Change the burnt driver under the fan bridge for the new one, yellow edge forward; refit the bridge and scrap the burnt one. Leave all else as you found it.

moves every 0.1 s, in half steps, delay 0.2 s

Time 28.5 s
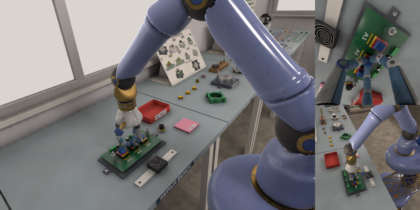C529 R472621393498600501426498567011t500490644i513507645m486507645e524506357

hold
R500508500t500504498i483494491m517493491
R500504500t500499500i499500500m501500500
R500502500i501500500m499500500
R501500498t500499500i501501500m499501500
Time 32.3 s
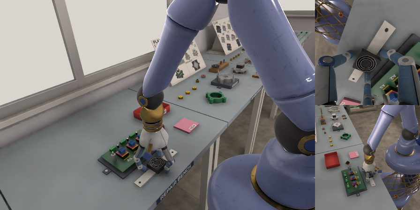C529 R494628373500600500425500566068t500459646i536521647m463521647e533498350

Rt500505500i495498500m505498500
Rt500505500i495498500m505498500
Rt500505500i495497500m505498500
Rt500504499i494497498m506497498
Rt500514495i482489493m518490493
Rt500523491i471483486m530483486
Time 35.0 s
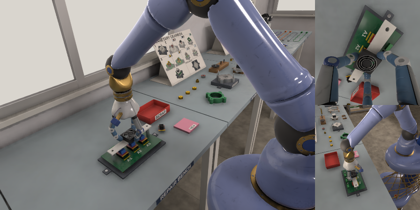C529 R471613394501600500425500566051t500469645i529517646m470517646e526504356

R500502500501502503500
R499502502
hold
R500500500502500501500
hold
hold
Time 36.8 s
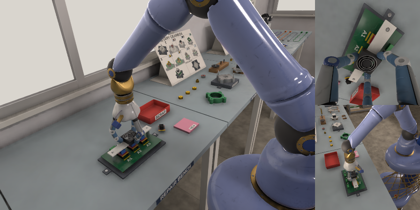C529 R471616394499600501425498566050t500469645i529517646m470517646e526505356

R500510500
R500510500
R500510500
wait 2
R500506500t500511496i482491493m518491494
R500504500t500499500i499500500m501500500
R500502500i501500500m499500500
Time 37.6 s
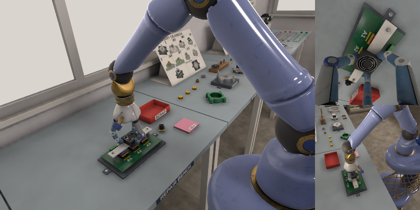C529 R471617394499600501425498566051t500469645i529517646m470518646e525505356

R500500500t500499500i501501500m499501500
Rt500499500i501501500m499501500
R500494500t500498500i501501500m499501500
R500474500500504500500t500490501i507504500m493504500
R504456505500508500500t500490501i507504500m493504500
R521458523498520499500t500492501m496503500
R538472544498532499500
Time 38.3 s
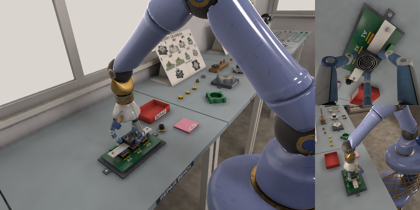C529 R472612394499600501427498568069t500458646i536521646m462521646e527503355

R546488557498538499500
R551500560500540500500
R551506560500538500500
R553506561501538498500
R552506559499538497500
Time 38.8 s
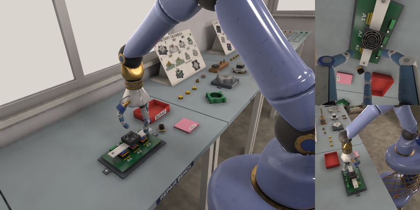C529 R482609407499600501450499586073t500455647i539522646m461523646e531502359

R552504559500538500500
R549504557500536500500
R543508551500534500500
R531512538500526500500
R520514522500518500500
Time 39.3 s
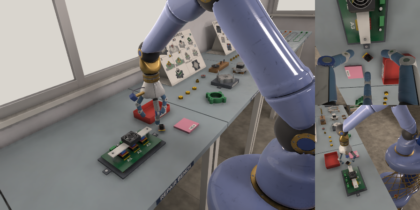C529 R496610423500600500485500599073t500455647i539522646m461523646e533504365

R509512509501510498500
hold
hold
hold
R500520500500502500500t500503500i498499500m502499500
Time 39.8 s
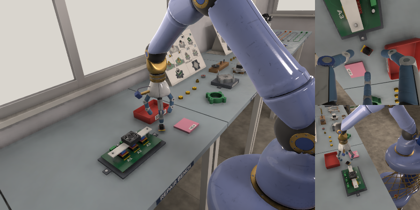C529 R499613426500600500493500600073t500455647i539522646m461523646e532505367

R499538497t500508500i493496500m507496500
R499546497499504502500t500512500i490494500m510494500
R501544498t500512500i490494500m510494500
R500536500t500512500i490494500m510494500
R500524500t500505500i490494500m509494500
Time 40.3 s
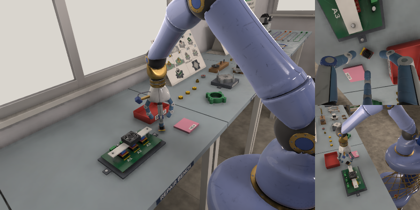C529 R499622426500600500496500600052t500467647i530517646m470517646e529508370

R500516500t500505500i496498500m504498500
R501514498t500504500i496498500m504498500
R500510500t500503499i498499499m502499499
R500504500t500501500i499499500m501499500
Rt500502499i498499499m502499499
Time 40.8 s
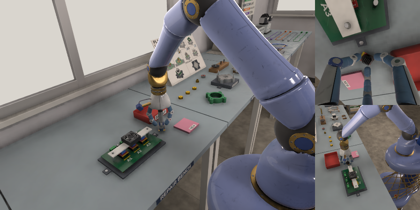C529 R499626426500600500496500600033t500476647i521512646m479512646e528510372

R500500500
Rt500501500i499500500m501500500
Rt500501500i499499500m501499500
Rt500500501i500500501m500500501
Rt500504501i498498501m503498501
Ri497498501
Rt500505500i496498500m504498500
Rt500506500i495497500m505497500
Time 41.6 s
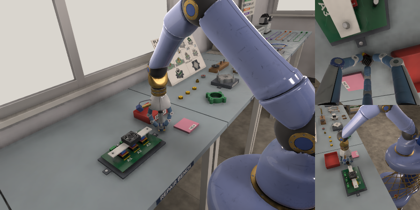C529 R499627426500600500496500600026t500480647i519511647m481511647e528511372

Rt500506500i495497500
Rt500502499i498499499m502499499
Rt500510494i487492492m513492492
Rt500519488i476486483m524486483
R500498500t500524485i470483477m530483477
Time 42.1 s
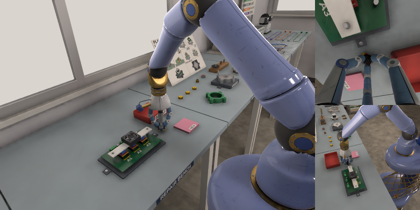C529 R499627426500600500496500600018t500485647i515509647m484509647e528511372

R500494500
R500482500i472485479m529484479
R499466502
R496444511t500521487
R491432529
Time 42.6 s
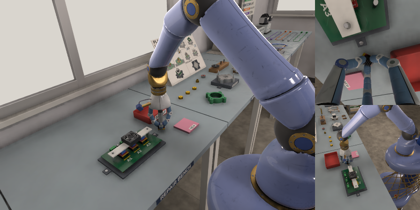C529 R499624426500600500495500600013t500487645i514507645m486508645e529509370

R477452558
R465480584
R460498597
R463504596
R469522581502502501500
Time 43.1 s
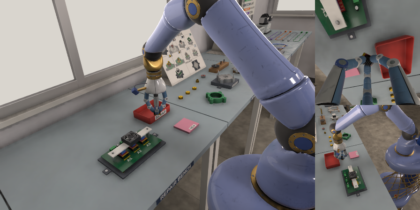C529 R493613440500600499496501600013t500487645i514507645m486508645e527516378

R474540563
R484550537502500501500i471486479
R494550515
R499540502
R500526500
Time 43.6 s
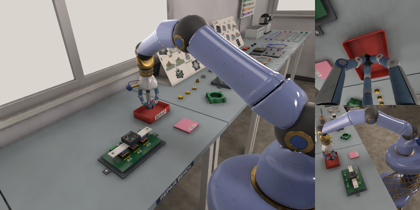C529 R486621456500600499496501600013t500487645i514507645m486508645e523532389

R500514500
R501506498
R501502498
hold
hold
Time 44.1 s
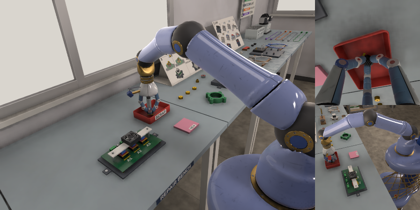C529 R486626456500600500496500600013t500487645i514507645m486508645e523533390

Rt500511494i484493491m516492491
R500498500t500501500i499500500m501500500
Rt500499500i501500500m499500500
R500498500t500499500i501500500m499500500
Rt500498499i501501499m499501499
R500494500t500498499i501501499m499501499
R500478500t500491500i506504500m494504500
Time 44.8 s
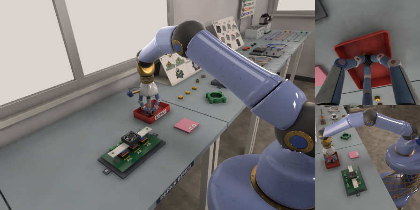C529 R486626456500600500496500600019t500485646i516509646m483509646e523533390

R501456498t500491501i507504501m493504501
R508434493i505503501m496503501
R518420485t500497501e511450472
R534424471
R546442459
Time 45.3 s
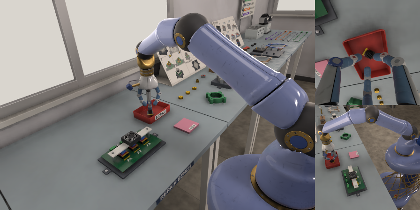C529 R488613455499600500496500600035t500475646i522512646m478513646e525525386

R546458459
R537468466
R527478476
R518484485
R509492491
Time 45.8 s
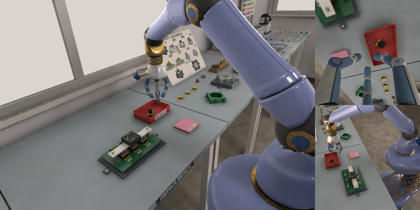C529 R498602446499600500496499600035t500474647i522512646m478513646e531511376

R504496497
hold
hold
hold
hold
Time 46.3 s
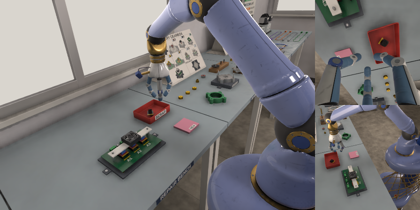C529 R499601445500600500496500600035t500474647i522512646m478513646e532510376

hold
hold
hold
hold
hold
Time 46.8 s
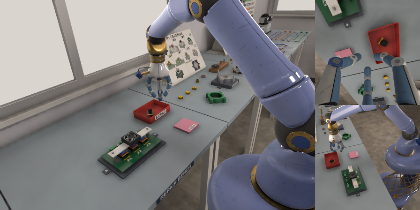C529 R499601445500600500496500600035t500474647i522512646m478513646e532510376

hold
hold
hold
hold
hold
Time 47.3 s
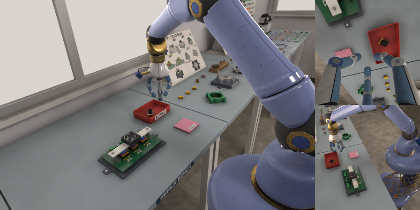C529 R499601445500600500496500600035t500474647i522512646m478513646e532510376

done
